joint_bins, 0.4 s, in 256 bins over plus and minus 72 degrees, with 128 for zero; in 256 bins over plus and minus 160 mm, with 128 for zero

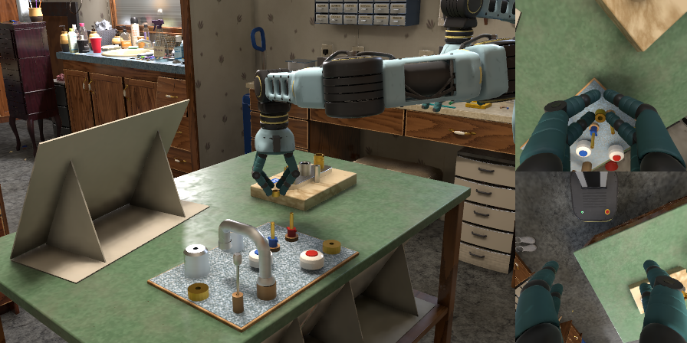R joints 101 7 -82 101 103 -97 5, 343 61 1085, 0 0 -100, 0 100 0, 112, tips 19 -66 131, 19 66 131, -19 66 131, -19 -66 131. L joints 76 91 -84 99 -91 82 -103, 395 500 938, 0 0 -100, -36 -93 0, 3, tips 19 11 130, 19 -8 129, -19 -16 131, -19 14 131. Torso joints 716. Base. Camera -618 1008 1356, 86 -40 -32, -43 -90 -3

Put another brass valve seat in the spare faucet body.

128 128 128 128 128 128 128 255 128 128 128 128 128 128 128 128 128 128 128 128 142 93 121 104 127 135 158 0 128 128 128 128 128 128 128 128 128 128 128 128 128 128 128 128
